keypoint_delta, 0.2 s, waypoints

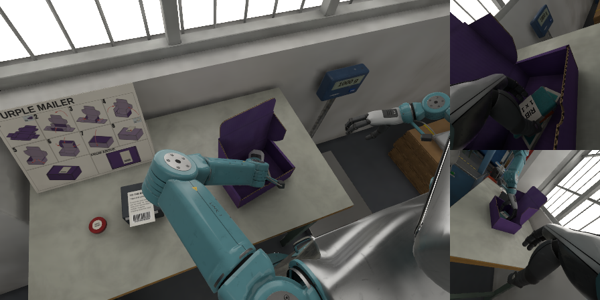R 506 722 522, -25 97 4, -96 -26 14, 66, tips 15 6 125, 21 87 126, 4 87 125. L 145 837 428, 0 100 3, -15 3 -99, 61, tips 15 -8 124, 21 -85 125, 5 -85 126. Base. Camera 881, 4 85 52, 100 -5 0

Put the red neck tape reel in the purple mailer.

R500500500t500500500i500500500m500501500 L500453500500500497501499506t500502500i500497500m500497500 B500500500
